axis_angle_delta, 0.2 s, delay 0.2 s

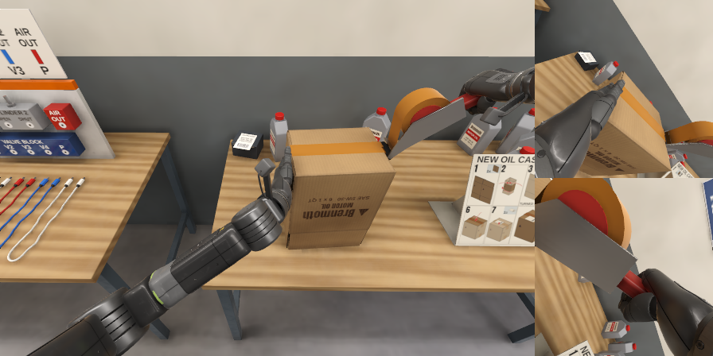R 633 -508 1179, 40 -39 -83, 89 39 24, 0, tips 21 60 107, 20 39 76, 6 40 67, -8 36 64, -23 33 60. L 511 -117 1088, 41 -91 -10, -88 -42 23, 30, tips 56 -104 75, 27 -144 97, 5 -154 101, -18 -145 97, -40 -123 85. Base. Head 0 43. Camera 75 -4 1482, 72 0 -69, 0 -100 0

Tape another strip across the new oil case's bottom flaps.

right position: 0.0 0.6 -0.2; rotation: 1.00 0.09 0.03 2.3; thumb: 0.4 1.8 -1.3; index: -0.1 -0.6 -0.3; middle: 0.0 0.1 -0.6; ring: -0.1 0.2 -0.7; little: 0.1 0.2 -0.4
left position: -0.1 -0.4 0.0; rotation: -0.34 0.20 -0.92 1.4; gripper: 2.9; thumb: 0.0 0.0 0.0; index: 0.0 -0.1 -0.2; middle: -0.2 0.1 -0.2; ring: 0.0 0.1 0.1; little: 0.0 0.0 0.0
base: 0.0 0.0 0.0
head: -0.2 0.0
